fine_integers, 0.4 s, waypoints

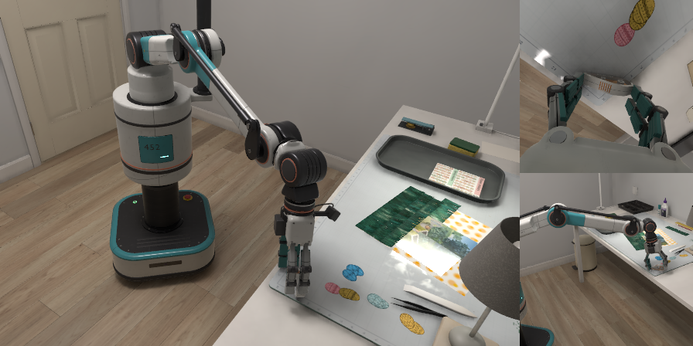R 914 284 39, 23 -4 -97, 96 -15 23, 86. Camera 1458 27 702, -79 24 -56, 23 97 8
91383,28439,3893,22441,19265,2232,8585

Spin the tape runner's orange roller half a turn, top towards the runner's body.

91455,28423,3432,22396,19230,2297,8007
